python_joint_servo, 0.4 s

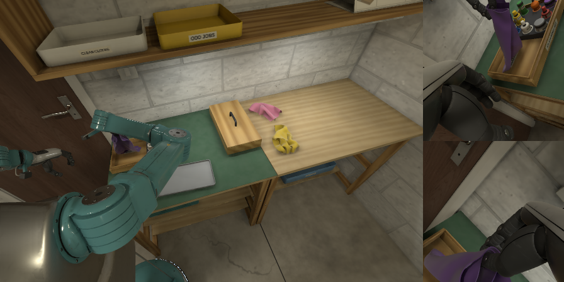R joints 67 33 -68 99 30 -70 56, 586 -123 1006, 17 3 -98, 98 13 17, 0, tips 16 38 124, 22 50 126, 5 49 125. L joints 92 41 -105 115 51 -50 54, 469 90 978, 0 0 -100, -81 58 0, 39, tips 15 -20 124, 21 -74 126, 4 -74 126. Torso joints 363. Base. Camera -134 -405 1609, 65 -14 -75, -28 -96 -6
right.servo_j([1.165, 0.577, -1.182, 1.736, 0.523, -1.229, 0.982])
right.gripper.move(0.000)
right.move_thumb(0.016, 0.038, 0.124)
right.move_index(0.022, 0.050, 0.126)
right.move_middle(0.005, 0.049, 0.125)
left.servo_j([1.610, 0.711, -1.825, 2.002, 0.892, -0.875, 0.943])
left.gripper.move(0.039)
left.move_thumb(0.015, -0.020, 0.124)
left.move_index(0.021, -0.074, 0.126)
left.move_middle(0.004, -0.074, 0.126)
torso.move(0.363)
base.move(0.000, 0.000, 0.000)

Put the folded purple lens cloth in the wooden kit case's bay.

right.servo_j([1.118, 0.575, -1.193, 1.780, 0.497, -1.302, 1.050])
right.move_thumb(0.018, 0.061, 0.115)
right.move_index(0.019, 0.034, 0.118)
right.move_middle(0.005, 0.041, 0.121)
